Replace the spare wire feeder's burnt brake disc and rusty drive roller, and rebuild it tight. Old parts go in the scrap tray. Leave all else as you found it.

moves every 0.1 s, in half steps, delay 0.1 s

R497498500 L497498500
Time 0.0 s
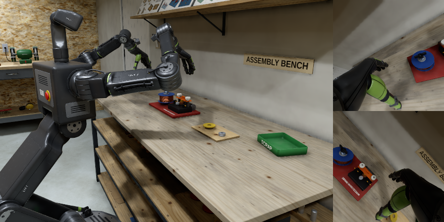C516 R514549590500600501576499566096t515488623i521606624m504606625r487607622l472604602e500540509 L461555670500600500424500435096t515512623i521394624m504394625r487393622l472396602e377541677

R497492500 L497492500
R497478500e500482503 L497478500e501482498
R497460500e500466503 L498462499e501466498
R496450499e500458503 L497450497e503458500
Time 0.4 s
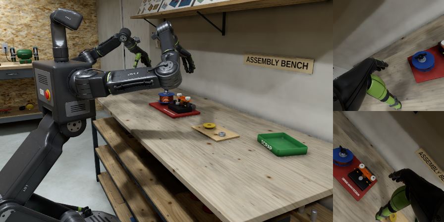C516 R514544591500600501576499565096t515488623i521606624m504606625r487607622l472604602e500536509 L461551670500600500424500435096t515512623i521394624m504394625r487393622l472396602e377537677

R497452497e502458501 L496452499e503458500
R498458499e501458498 L497458500e500458500
R497470500e500464497 L497472500e497466503
R497486500
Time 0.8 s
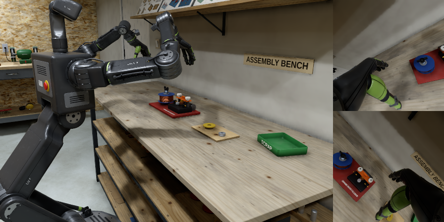C516 R514536590500600501576499566096t515488623i521606624m504606625r487607622l472604602e500527509 L461542670500600500424500435096t515512623i521394624m504394625r487393622l472396602e377528677

L497498500
hold
hold
hold
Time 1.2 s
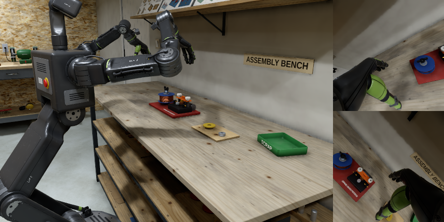C516 R514536590500600501576499565096t515488623i521606624m504606625r487607622l472604602e500527509 L461542670500600500424500435096t515512623i521394624m504394625r487393622l472396602e377528677

hold
L496498505
L488498516500498500500
L478500534499496502500
L467502550499496502500e467502511
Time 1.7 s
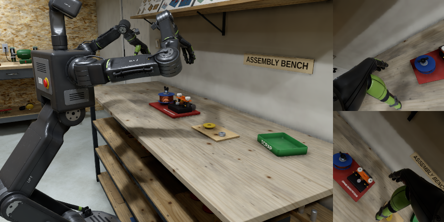C516 R514536590500600501576499565096t515488623i521606624m504606625r487607622l472604602e500527509 L460542673500600500425499434096t515512623i521394624m504394625r487393622l472396602e375528678

L455504567499496502500e454500513
L443504580497494503500e443500514
L428506591497492503500e434506514
L413508602497490503500e423508512
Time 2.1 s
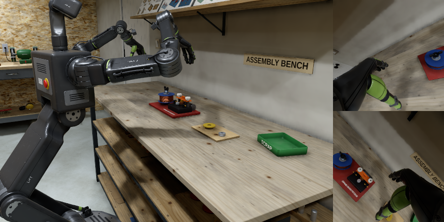C516 R514536591500600501576499566096t515488623i521606624m504606625r487607622l472604602e500527509 L450544688497600498428497431096t515512623i521394624m504394625r487393622l472396602e362529681

L398512608497488503500e416508509
L383514610499488502500e407510504
L367514610499488502500e399510497
L353516605497486500500e396510489
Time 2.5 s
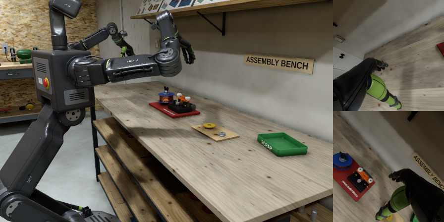C516 R514536591500600501576499566096t515488623i521606624m504606625r487607622l472604602e500527509 L427547712496600496434494425096t515512623i521394624m504394625r487393622l472396602e342531682

L339518596497486500500e397512482
L327520588498484499500e396514473
L320520576500484497500e392514462
L311522561501484498500e399514457
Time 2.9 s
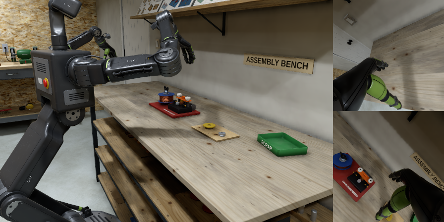C516 R514536591500600501576499565096t515488623i521606624m504606625r487607622l472604602e500527509 L392552732497600493443493418096t515512623i521394624m504394625r487393622l472396602e318534676

L309520546501484498500e404512448
L311522531503482500500e411512444
L315522517504482498500e418510439
L323522502504484498500e426510438
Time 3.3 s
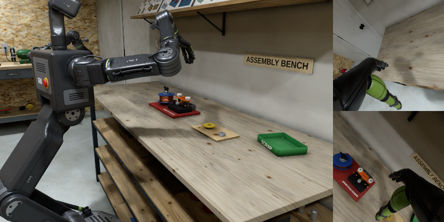C516 R514536591500600501576499565096t515488623i521606624m504606625r487607622l472604602e500527509 L350557742499600495453495412096t515512623i521394624m504394625r487393622l472396602e298536663

L335520491503486500500e436510439
L349518482504486501500e445510439
L367516477504486501500e455508442
L385514474504488501500e464510447
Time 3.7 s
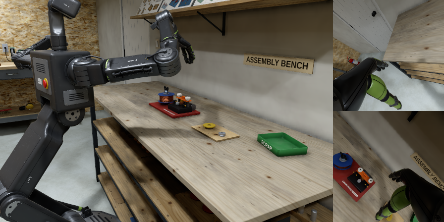C516 R514536591500600501576499565096t515488623i521606624m504606625r487607622l472604602e500527509 L315562740501600497463498407096t515512623i521394624m504394625r487393622l472396602e286538650

L405512475504490501500
L425510477502492501500
L448506481502494501500
L471502488502496501500
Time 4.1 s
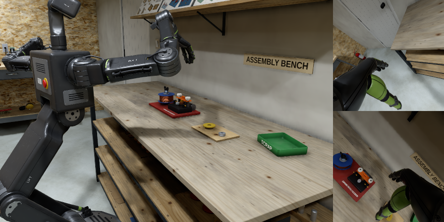C516 R514535591500600501576499565096t515488623i521606624m504606625r487607622l472604602e500527509 L296565736500600499470500405096t515512623i521394624m504394625r487393622l472396602e281540642

L490498494
hold
L501498498
hold
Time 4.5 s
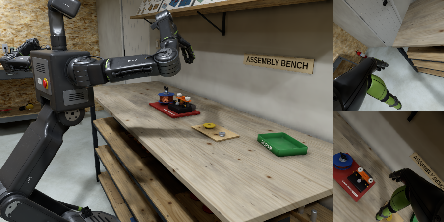C516 R514536591500600501576499565096t515488623i521606624m504606625r487607622l472604602e500527509 L293565735500600500471500404096t515512623i521394624m504394625r487393622l472396602e280540641

hold
hold
L501496498
L503494497
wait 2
L500496497
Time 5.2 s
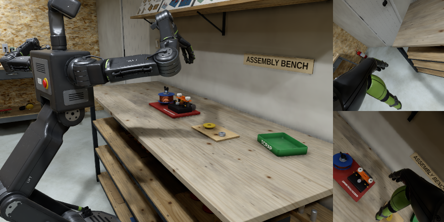C516 R514536591500600501576499565096t515488623i521606624m504606625r487607622l472604602e500527509 L293565735500600500471500404096t515512623i521394624m504394625r487393622l472396602e280540641

hold
B501498497
B502489486
B504479474
B504476471
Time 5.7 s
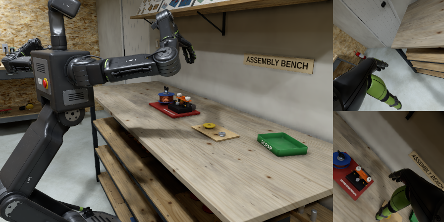C516 R517535583501600500578499563096t515488623i521606624m504606625r487607622l472604602e502527501 L303565736500600500467500406096t515512623i521394624m504394625r487393622l472396602e287540642

B503484481
hold
B500499499
B500500499
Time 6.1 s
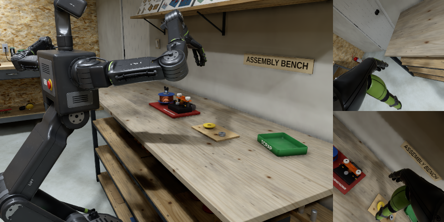C516 R524536574500600501580500560096t515488623i521606624m504606625r487607622l472604602e503527495 L314564734499600500464500407096t515512623i521394624m504394625r487393622l472396602e294540642

B501499497
B501497495
B501494494
B501493493
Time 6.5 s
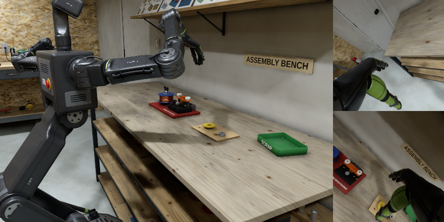C516 R524536572500600500581499559096t515488623i521606624m504606625r487607622l472604602e503527492 L317564735500600500463500407096t515512623i521394624m504394625r487393622l472396602e296540642

B501493492
B501493492
B502493491
L501498498 B502492490
